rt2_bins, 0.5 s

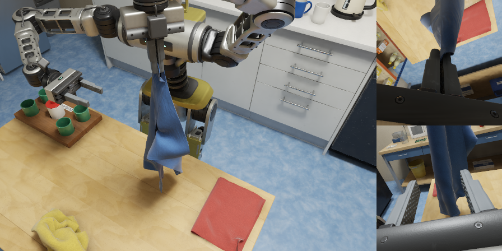R 348 -92 1132, 1 100 -7, 100 -1 0, 55. L 391 163 1338, 10 8 -99, -68 73 -1, 2. Base. Camera 832 422 1691, -64 -27 -72, -40 92 1

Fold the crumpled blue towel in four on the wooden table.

0 127 130 130 131 129 126 128 128 129 129 120 133 204 255 128 128 128
